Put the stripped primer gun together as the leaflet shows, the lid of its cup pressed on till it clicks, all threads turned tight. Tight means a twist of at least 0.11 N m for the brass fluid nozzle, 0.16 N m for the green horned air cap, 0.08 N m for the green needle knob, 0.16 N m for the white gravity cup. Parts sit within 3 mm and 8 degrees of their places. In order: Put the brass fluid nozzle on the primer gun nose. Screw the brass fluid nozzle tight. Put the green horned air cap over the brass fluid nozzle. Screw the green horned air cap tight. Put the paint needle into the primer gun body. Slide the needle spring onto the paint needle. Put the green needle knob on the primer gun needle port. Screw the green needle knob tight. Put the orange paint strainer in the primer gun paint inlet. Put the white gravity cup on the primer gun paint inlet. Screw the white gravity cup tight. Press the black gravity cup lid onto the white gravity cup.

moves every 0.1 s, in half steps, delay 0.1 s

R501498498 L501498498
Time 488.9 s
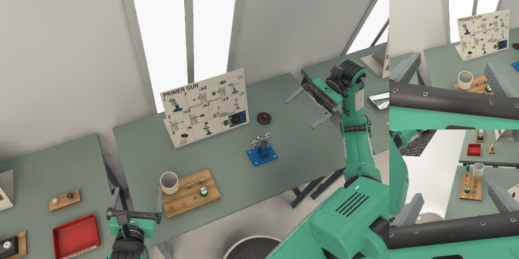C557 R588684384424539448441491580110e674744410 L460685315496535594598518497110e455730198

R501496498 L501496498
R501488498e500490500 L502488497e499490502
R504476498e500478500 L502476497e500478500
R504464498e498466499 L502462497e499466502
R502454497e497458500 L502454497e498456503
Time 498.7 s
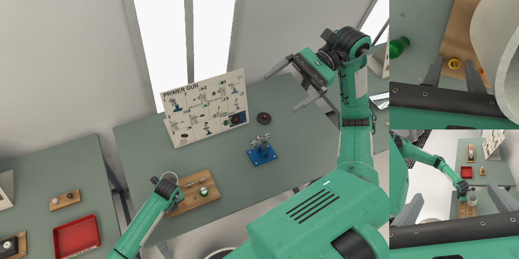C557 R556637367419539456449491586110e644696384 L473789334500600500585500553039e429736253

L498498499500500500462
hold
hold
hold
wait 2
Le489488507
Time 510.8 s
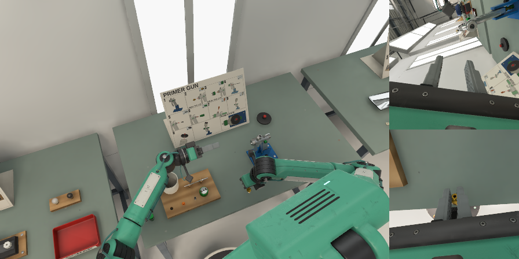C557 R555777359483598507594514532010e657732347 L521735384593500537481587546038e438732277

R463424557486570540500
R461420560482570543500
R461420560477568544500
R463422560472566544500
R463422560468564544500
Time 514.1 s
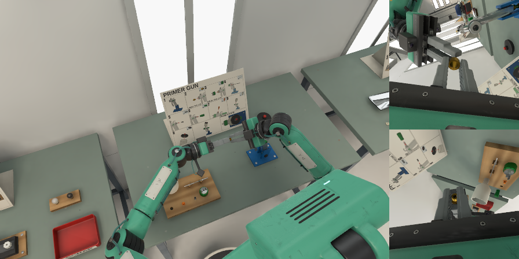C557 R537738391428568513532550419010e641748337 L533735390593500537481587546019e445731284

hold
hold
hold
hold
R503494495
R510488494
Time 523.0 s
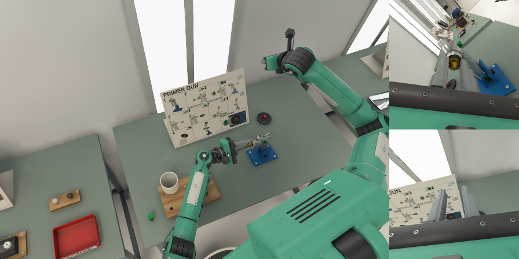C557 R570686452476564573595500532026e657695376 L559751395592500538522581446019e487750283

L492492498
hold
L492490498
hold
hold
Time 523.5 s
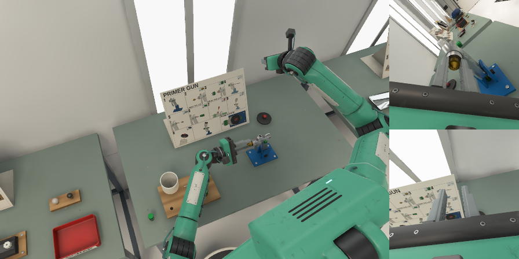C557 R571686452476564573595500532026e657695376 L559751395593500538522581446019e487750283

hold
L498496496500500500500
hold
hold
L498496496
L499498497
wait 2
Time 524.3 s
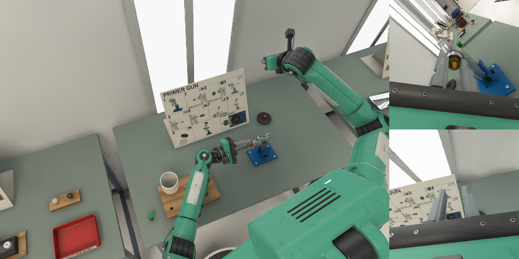C557 R570686452476564573595500532026e657695376 L559751395592500538522581446019e487749283

hold
L499498497500500500510
L499498497500500500509
hold
L498494496476498489500
L495492497437498473500
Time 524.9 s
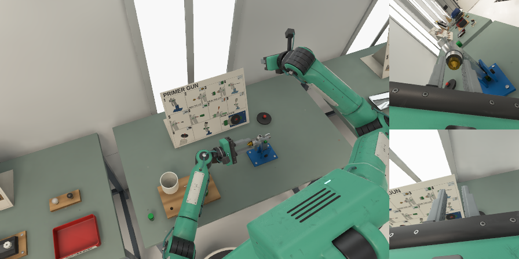C557 R570686452476564573595500532026e657695376 L559751395592500538523580445028e487750283

L493494496409500461500
L497496498403502460500
L499498497401500459500
L502498497399500458500
L500498496401500459500
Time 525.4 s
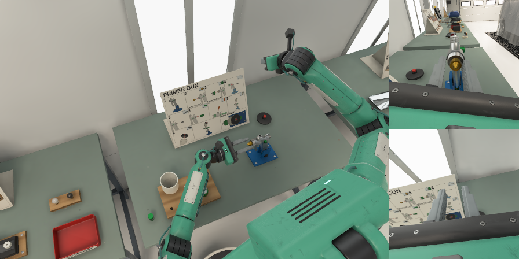C557 R570686452476564573595500532026e657695376 L558751395592500539539502408028e482748284

L500498496401502459500
L499498497401500459500
L499498497403500460500e491492508
L500498496401502459500
L500498496400502461500
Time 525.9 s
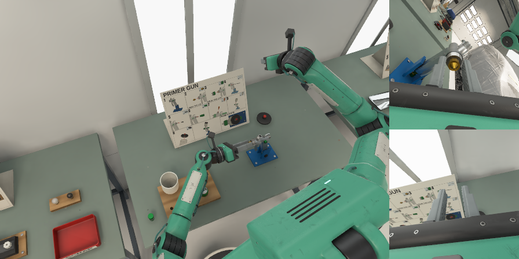C557 R570686452476564573595500532026e657695376 L558751395592499539521418447028e478746285

L499498497400500461500
L499498497401500459500
L500498496401502459500
L500498496401502459500
L499498497402500462500
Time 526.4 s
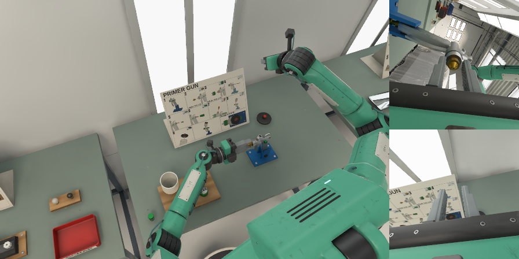C557 R570686452476564573595500532026e657695376 L558751395592499538485407534028e472743288

L500500496400500461500
L500498496401502459500
L500498496401502459500
L499498497401502459500
L499500497400500461500e487482515
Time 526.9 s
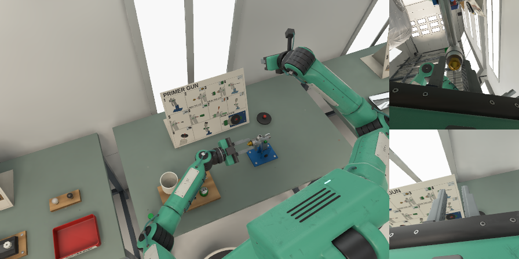C557 R570686452476564573595500532026e657695376 L559751395592499538462490592028e466738292

L500500496400500461500
L500498496401502459500
L500498496401502459500
L499498497403502460500
L499498497426500471500
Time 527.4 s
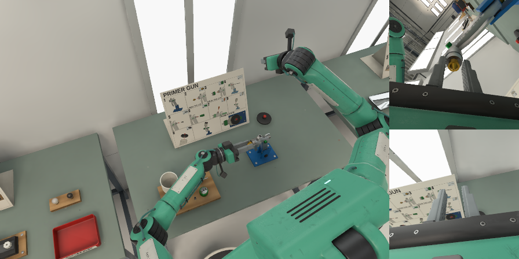C557 R570686452476564573595500532026e657695376 L559751394592499538474571565028e461732296

L499498497466500487500
hold
hold
L499498497500500500472
hold
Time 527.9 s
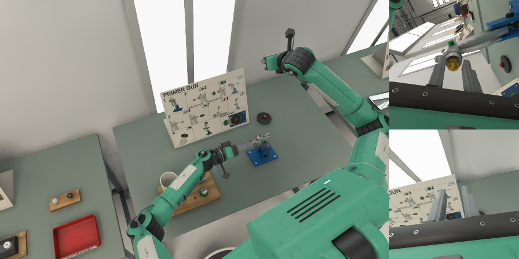C557 R570686452476564573595500532026e657695376 L559751395592500539481587546028e460730297

hold
L499500497
hold
L499500497528500512500
L499500497567500527500
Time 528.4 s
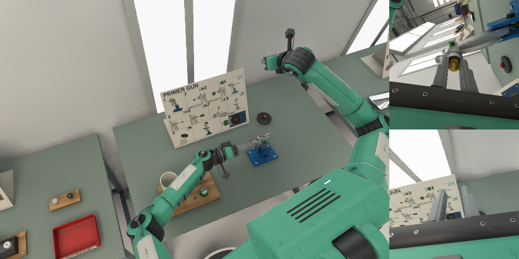C557 R570686452476564573595500532026e657695376 L559751394592499538479583552019e460731296

L499498497595498539500
L499498497603498541500
L499498497603498541500
L499496497602498540500
L500496496602498540500
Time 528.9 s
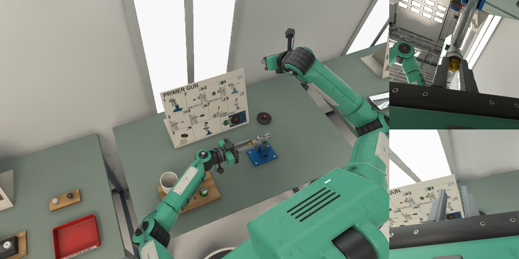C557 R570686452476564573595500532026e657695376 L559751395592499539461500592019e466737292

L500496496603500541500
L500496496603500541500
L501496494603500541500
L501496494603498541500
L501496494603500541500
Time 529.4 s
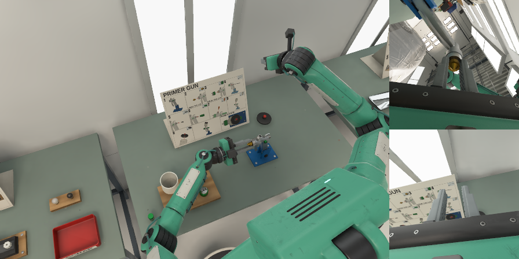C557 R570686452476564573595500532026e657695376 L559751395592500539479415548019e471742288

L501496494603500541500e536518490
L501496494603500541500
L501498494603500541500
L501498494603500541500
L501498494603500541500
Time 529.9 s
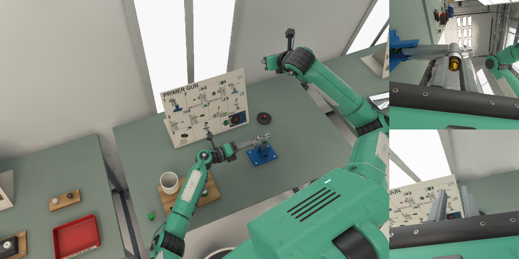C557 R570686452476564573595500532026e657695376 L559751395592500539518411457019e478746285

L501500494602500540500
L503500495602500540500
L502500497601500542500
L502500497602500543500
L502500497602498543500
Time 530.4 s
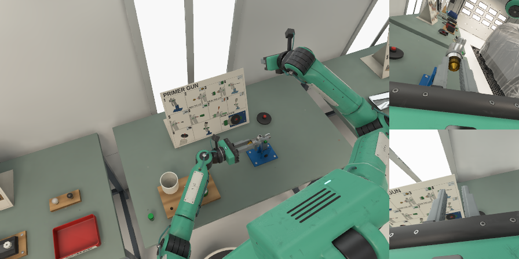C557 R570686452476564573595500532026e657695376 L559751395592499538538492408019e483748284

L501500498603498541500
L501500498602500540500
L501500498576500532500
L500500500535498516500
hold
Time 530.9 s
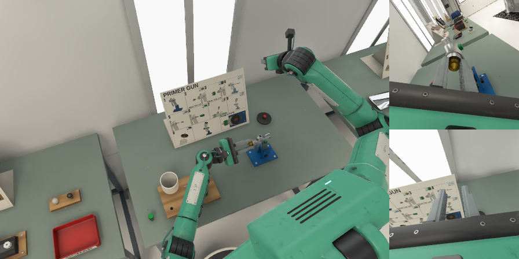C557 R570686452476564573595500532026e657695376 L559751394592499538530565430019e486749283

hold
L499498497500500500500
hold
hold
hold
L499498497500500500500
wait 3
L499498497500500500510
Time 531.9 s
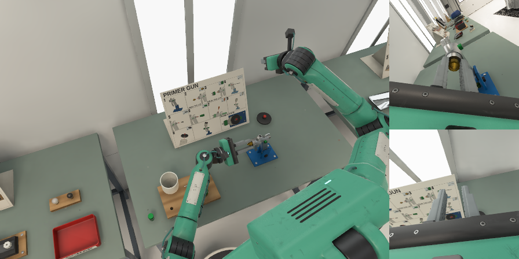C557 R570686452476564573595500532026e657695376 L559751394592499538529565430019e486749283

L499498497500500500509
hold
L499496497470500487500
L499498497429500471500
L498500499403500460500
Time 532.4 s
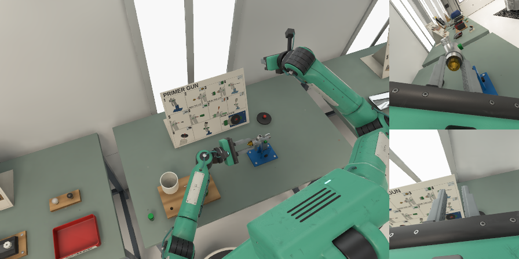C557 R570686452476564573595500532026e657695376 L559751394592499538533552421028e485749283

L501500498397500459500
L501498498397500459500
L500496496398502457500
L498498496398500457500
L499500495397500459500
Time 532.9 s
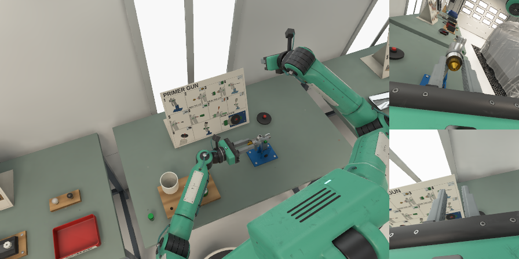C557 R570686452476564573595500532026e657695376 L559751395592499538534454418028e480747285

L500498496397502459500
L499496497398502457500e489490512
L499498497398500457500
L499498497398500460500
L499498497398502460500
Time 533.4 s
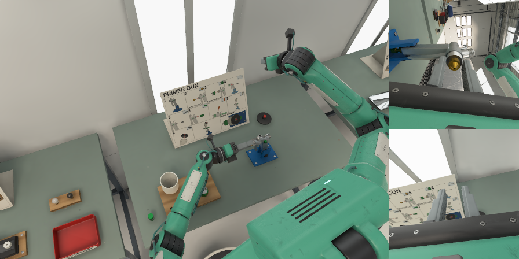C557 R570686452476564573595500532026e657695376 L559751395592499539502400492028e475745287

L500498496397502459500
L498498496397500459500
L498498496399500458500
L499498497398500457500
L500498496398502460500
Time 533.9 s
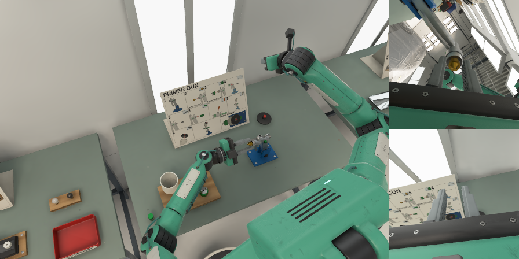C557 R570686452476564573595500532026e657695376 L559751395592499539468442575028e468740290

L500498496398502460500
L499498497397502459500
L500498496398502457500
L498498496398500457500e487480515
L498498496397500459500
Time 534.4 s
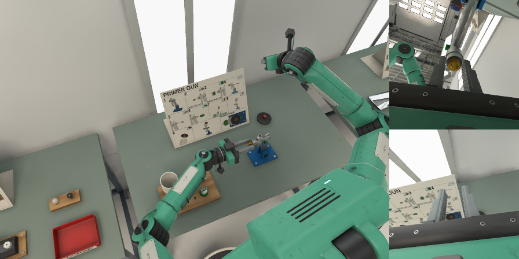C557 R570686452476564573595500532026e657695376 L559751395592499539465539585028e462734294

L500498496400502461500
L499498497429502471500
L499500497469500486500
hold
hold
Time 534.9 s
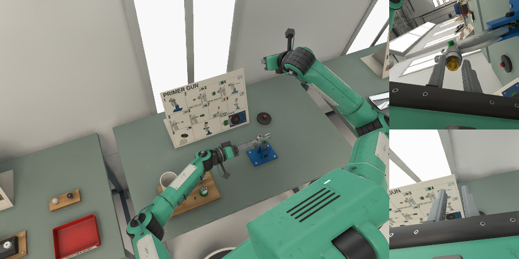C557 R570686452476564573595500532026e657695376 L559751395592499539481587545028e460730297

L499496497500500500472
hold
hold
hold
L499500497502500501500
L499500497531500514500
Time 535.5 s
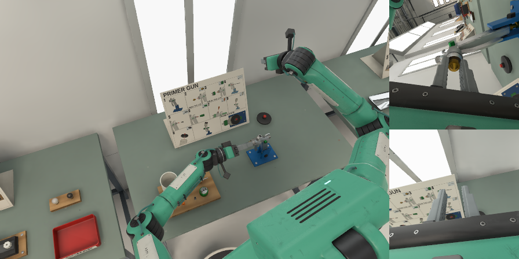C557 R570686452476564573595500532026e657695376 L559751395592499539482587545019e460730297

L499500497571500529500
L499500497597498540500
L499498497603498541500
L499498497603498541500
L499496497602500540500e531528483
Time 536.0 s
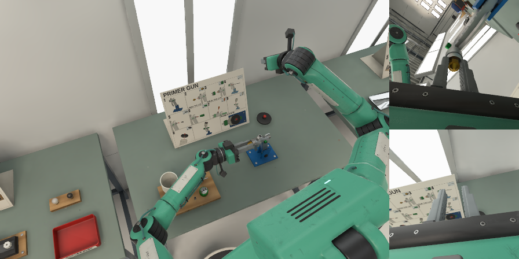C557 R570686452476564573595500532026e657695376 L559751395592499539463528589019e464736293

L500496496603500541500
L500496496603498541500
L500496496603498541500
L501496494602498540500
L501496494602500540500
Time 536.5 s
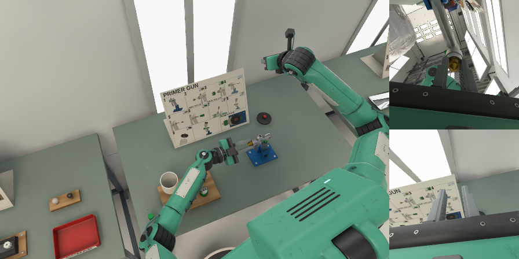C557 R570686452476564573595500532026e657695376 L559751395592500539471433568019e471742289

L501496494603500541500
L501496494603500541500
L501498494603500541500
L501498494602500540500
L501498494603500541500
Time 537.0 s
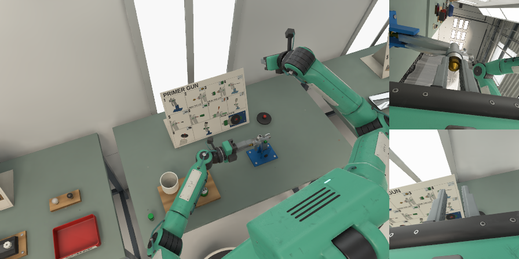C557 R570686452476564573595500532026e657695376 L559751395592499539507402482019e477746286

L501498494603500541500
L501500494602500540500
L500500496603498541500
L500500496602498543500
L500500496602500543500
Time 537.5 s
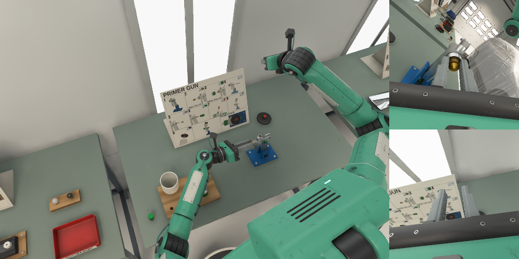C557 R570686452476564573595500532026e657695376 L559751395592499539536465413019e482748284

L500500496602500543500
L499500497602498543500
L501500498601498542500
L501500498573500530500
L500500500531500514500
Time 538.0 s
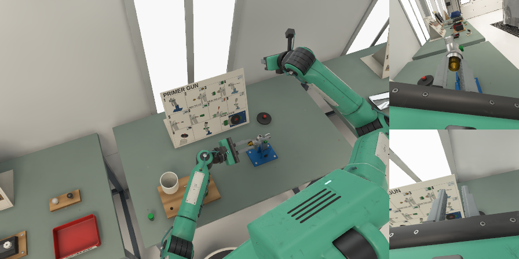C557 R570686452476564573595500532026e657695376 L559751394592499539531560426019e486749283

hold
hold
L499498497500500500500
hold
hold
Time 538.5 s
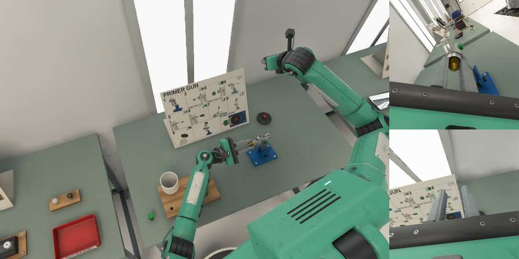C557 R570686452476564573595500532026e657695376 L559751394592499538529566431019e486749283

hold
hold
L499498497500500500500
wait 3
L499498497500500500510
L499498497500500500509
hold
hold
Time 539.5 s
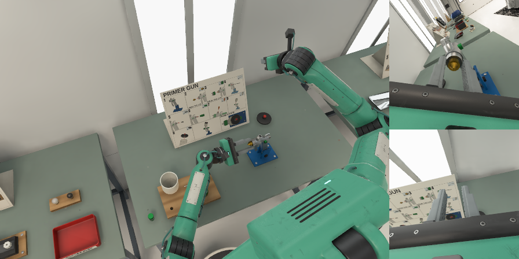C557 R570686452476564573595500532026e657695376 L559751395592499538529566431028e486749283

L499496497485500494500
L499498497447500479500
L499498497416500465500
L499500497403500460500
L499498497403500460500
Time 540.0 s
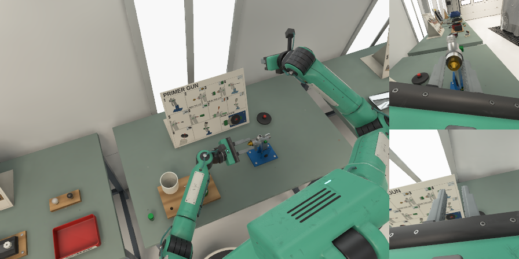C557 R570686452476564573595500532026e657695376 L559751395592499539539505408028e483748284

L499498497405502461500
L499498497403502460500
L500498496403500460500
L500498496405500461500
L499498497405500461500
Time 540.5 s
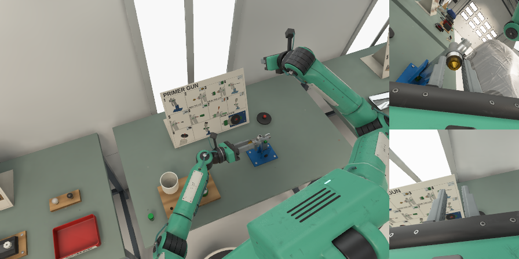C557 R570686452476564573595500532026e657695376 L559751395592499539526427436028e478746286

L499498497403502460500e490490510
L499498497403502460500
L500498496405502461500
L498498496404500463500
L499498497403500460500
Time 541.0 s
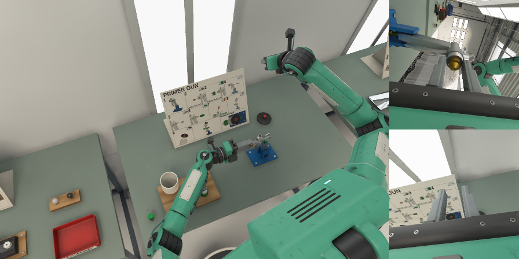C557 R570686452476564573595500532026e657695376 L559751395592499539492402519028e473744288

L499498497403500460500
L500498496405502461500
L499498495405502461500
L499498497403502460500
L499498497403502460500
